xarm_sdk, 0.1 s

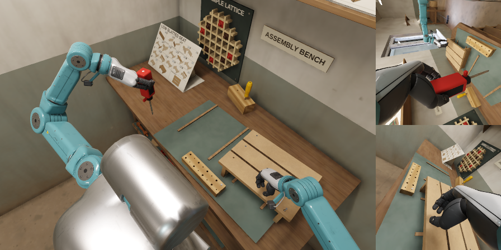R 460 -145 182, -3 -1 -100, 56 83 -2, 17, tips 15 31 124, 24 63 125, 7 63 126. L 379 378 452, 79 6 -61, -7 100 0, 36, tips 15 -21 124, 24 -72 126, 6 -71 125. Base. Camera 21 -173 959, 47 44 -77, 68 -73 0
right.set_servo_cartesian([459.9, -144.7, 181.9, -178.6, -1.5, 145.9])
right.set_gripper_position(151)
right.move_thumb(15.1, 30.7, 124.3)
right.move_index(24.0, 62.7, 125.2)
right.move_middle(6.5, 62.9, 125.8)
left.set_servo_cartesian([379.2, 377.6, 452.1, 179.7, 52.2, -176.3])
left.set_gripper_position(317)
left.move_thumb(15.4, -21.0, 123.8)
left.move_index(23.7, -72.5, 125.7)
left.move_middle(6.4, -71.0, 125.1)
base.move(0.0, 0.0, 0.0)

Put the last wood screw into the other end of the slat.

right.set_servo_cartesian([445.2, -84.7, 168.9, -179.2, -1.1, 146.7])
right.set_gripper_position(153)
right.move_thumb(15.1, 30.5, 124.3)
right.move_index(24.1, 62.9, 125.5)
right.move_middle(6.5, 63.0, 125.7)
left.set_servo_cartesian([378.6, 377.4, 452.8, 179.7, 52.2, -176.3])
left.set_gripper_position(180)
left.move_thumb(19.6, -57.0, 111.1)
left.move_index(21.4, -51.9, 119.9)
left.move_middle(5.6, -52.9, 117.9)
base.move(0.0, 0.1, 0.0)
